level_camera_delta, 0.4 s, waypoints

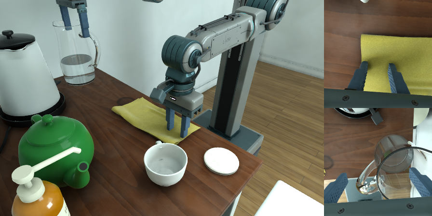R -279 194 741, 0 100 0, -71 0 71, 110. L 46 378 458, 0 100 -1, -75 1 66, 36. Camera 392, 1 56 83, 100 -1 0

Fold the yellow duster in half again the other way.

R500500499 L501505500501501500495
